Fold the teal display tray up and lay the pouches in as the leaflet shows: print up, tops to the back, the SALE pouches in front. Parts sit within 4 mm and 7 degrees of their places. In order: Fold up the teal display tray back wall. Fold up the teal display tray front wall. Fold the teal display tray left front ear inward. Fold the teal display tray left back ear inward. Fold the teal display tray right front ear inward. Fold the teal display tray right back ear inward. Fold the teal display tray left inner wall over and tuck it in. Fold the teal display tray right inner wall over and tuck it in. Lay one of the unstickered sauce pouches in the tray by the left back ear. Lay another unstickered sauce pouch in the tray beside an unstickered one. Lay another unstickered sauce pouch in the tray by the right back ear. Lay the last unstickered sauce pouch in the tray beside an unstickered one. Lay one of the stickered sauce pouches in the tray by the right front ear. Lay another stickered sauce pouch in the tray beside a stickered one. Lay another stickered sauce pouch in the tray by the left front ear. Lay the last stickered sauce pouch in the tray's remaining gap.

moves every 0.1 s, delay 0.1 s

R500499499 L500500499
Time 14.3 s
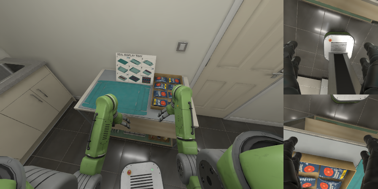C549 R547652328500600500400500491126t518426647i518574647m482574647r482426647e545617256 L458652313500600500600500509126t518574647i518426647m482426647r482574647e447616242

hold
hold
R500500499 L500499499
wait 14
R500499500500499500500 L499500500500499500500
R501499503500494500500 L493500504500494500500
R503500508500486500500 L486499509500486500500
R505500516500477500500 L477499516500476500500
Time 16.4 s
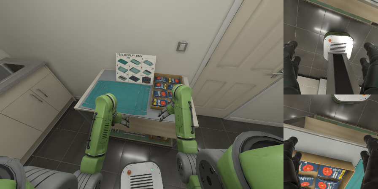C549 R547652329500600500401500485126t518426647i518574647m482574647r482426647e545616257 L456652315500600500599500515126t518574647i518426647m482426647r482574647e447616243

R507500522500469500500 L469500522500469500500
R508499525501465500500e502496523 L465500526501465500500
R508499525501464500500e502500523 L464499527501464501500e497504515
R508499524501463500500e503499524 L463499526500464501500
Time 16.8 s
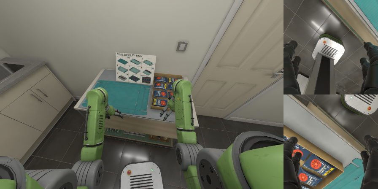C549 R550651339500600499418499442126t518426647i518574647m482574647r482426647e546613265 L443651324501600500582500558126t518574647i518426647m482426647r482574647e446616251

R508498524501463500500 L463498526500464500500
R508499524501464500500 L464499526501463501500
R508499524501464500500 L464499526501463501500e487498529
R508499524501464500500 L464499526501464501500e486494529
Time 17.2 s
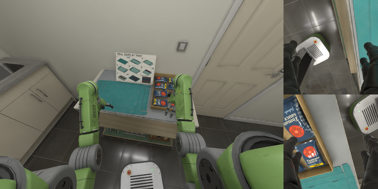C549 R553651349500600499460499408126t518426647i518574647m482574647r482426647e547611275 L428651336500600499540500592126t518574647i518426647m482426647r482574647e442616264

R508499523501466500500 L466499524501466501500e485493527
R506500518501473500500e502496511 L473499518501473501500e488493520
R504499512502482500500e502500511 L482498512501481501500e492495514
R502499505501491500500e501502506 L491499505501490501500e496499508
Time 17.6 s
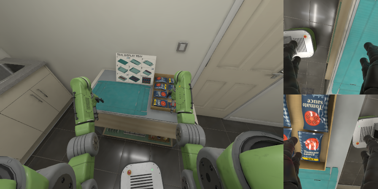C550 R556653358500600499504499400126t518426647i518574647m482574647r482426647e549608283 L415653345500600499496501600126t518574647i518426647m482426647r482574647e436614274

R501499500501497499500e500501502 Le499501503
hold
L501499499
hold
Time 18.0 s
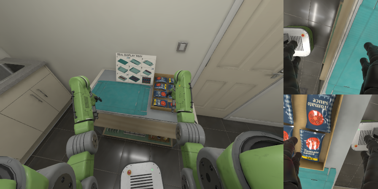C549 R557652359500600500509500400126t518426647i518574647m482574647r482426647e549608285 L413652346500600500491500600126t518574647i518426647m482426647r482574647e435613276

hold
B501502499
B505507497
B511515493
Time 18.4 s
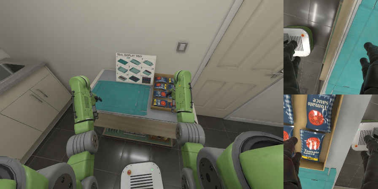C549 R557652359500600500509500400126t518426647i518574647m482574647r482426647e549608285 L413652346500600500491500600126t518574647i518426647m482426647r482574647e435613276

B517523489
L496503501500500499500 B523530486
B528537483
B533543480
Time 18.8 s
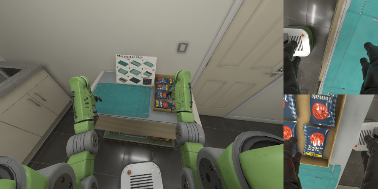C549 R556652360500600500509500400126t518426647i518574647m482574647r482426647e549608285 L413652347500600500491500600126t518574647i518426647m482426647r482574647e436613275

B536547477
B539550476
L500499499 B541553474
B542555474
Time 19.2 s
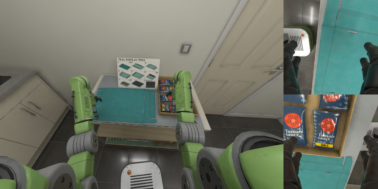C549 R557652360500600500509500400126t518426647i518574647m482574647r482426647e551608284 L413652346500600500491500600126t518574647i518426647m482426647r482574647e438613274

B542555474
R500499499 B541554474
B540552475
B537549477
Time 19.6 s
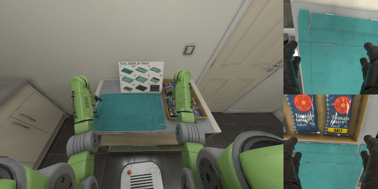C550 R557652359501600500509500400126t518426647i518574647m482574647r482426647e552608283 L414653346500600500491500600126t518574647i518426647m482426647r482574647e438613273

B535546478
B530540481
B526534484
B520527487
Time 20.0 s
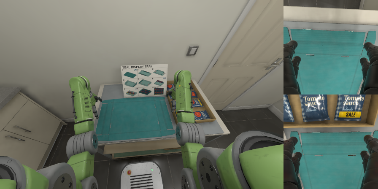C550 R557652359501600500509500400126t518426647i518574647m482574647r482426647e552608283 L414653346500600500491500600126t518574647i518426647m482426647r482574647e438613274

B514519490
B508511494
hold
hold
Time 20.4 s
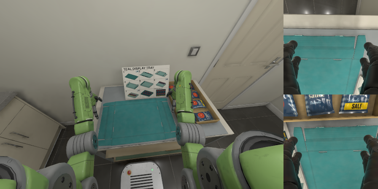C550 R558652359501600500509500400126t518426647i518574647m482574647r482426647e550608283 L414653346500600500491500600126t518574647i518426647m482426647r482574647e437613275

hold
hold
hold
hold
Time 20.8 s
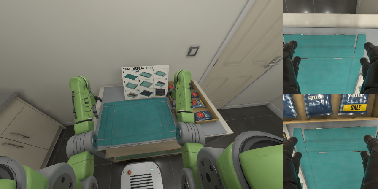C549 R557652359500600500509500400126t518426647i518574647m482574647r482426647e548608285 L413652346500600500491500600126t518574647i518426647m482426647r482574647e435613276

hold
hold
hold
R499505504 L501504504
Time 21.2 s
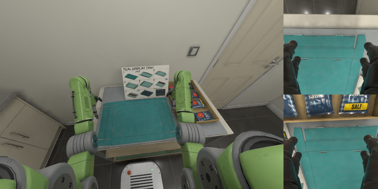C550 R557652359500600500509500400126t518426647i518574647m482574647r482426647e549608284 L413652346500600500491500600126t518574647i518426647m482426647r482574647e435613276

R497512512499500500500 L500512511499500500500e498500511
R495521522e500501511 L499521520e497502518
R493527530499499500500 L498527527499499500500
R492531532498499500500 L498530529499499500500
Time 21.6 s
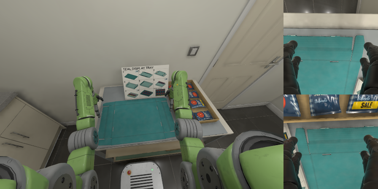C549 R555659366500600499509499400126t518426647i518574647m482574647r482426647e549608290 L413658353500600498491502600126t518574647i518426647m482426647r482574647e434613281

R492529531499499500500 L499528528499500500500
R494523523 L500522521
R496514515501500500500 L500514513501499500500
R498506506 L500507505501499500500
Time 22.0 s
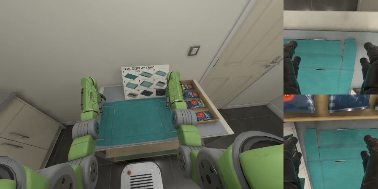C550 R552670377501600495510495401126t518426647i518574647m482574647r482426647e548608301 L413670362501600495490505599126t518574647i518426647m482426647r482574647e433614290

hold
hold
Re501506503
hold
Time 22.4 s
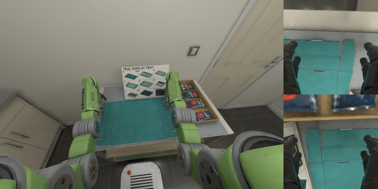C550 R552671379501600496510496401126t518426647i518574647m482574647r482426647e548609304 L413671364501600496489504599126t518574647i518426647m482426647r482574647e432615292

hold
hold
hold
L500498497
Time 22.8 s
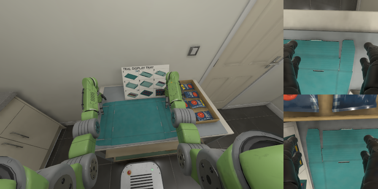C550 R552671379501600496510496401126t518426647i518574647m482574647r482426647e548609304 L413671364501600496489504599126t518574647i518426647m482426647r482574647e432615292

R501499497
hold
hold
R500499499
